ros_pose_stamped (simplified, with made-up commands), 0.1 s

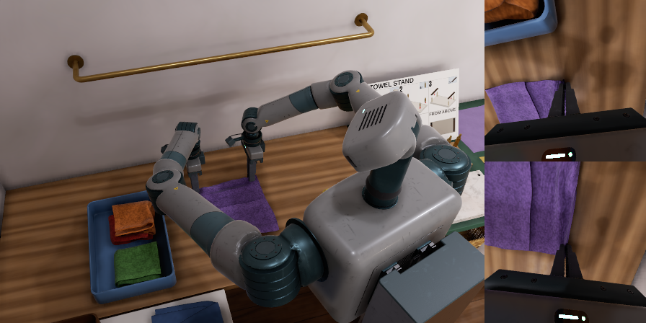R 660 -94 828, -9 7 -99, 95 -28 -11, 5. L 720 111 827, -10 3 -99, 95 -28 -11, 4. Base. Camera -268 512 2099, 58 -36 -73, -52 -85 0
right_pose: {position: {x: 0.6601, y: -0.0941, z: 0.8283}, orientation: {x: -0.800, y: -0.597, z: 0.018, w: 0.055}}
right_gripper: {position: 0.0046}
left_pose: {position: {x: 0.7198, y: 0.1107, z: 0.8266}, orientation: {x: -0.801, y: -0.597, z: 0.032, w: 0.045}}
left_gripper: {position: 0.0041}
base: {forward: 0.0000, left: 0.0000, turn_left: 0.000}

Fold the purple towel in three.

right_pose: {position: {x: 0.6481, y: -0.0911, z: 0.8589}, orientation: {x: -0.801, y: -0.597, z: 0.006, w: 0.040}}
right_gripper: {position: 0.0042}
left_pose: {position: {x: 0.7077, y: 0.1148, z: 0.8573}, orientation: {x: -0.801, y: -0.597, z: 0.020, w: 0.027}}
left_gripper: {position: 0.0038}
base: {forward: -0.0001, left: 0.0000, turn_left: 0.000}
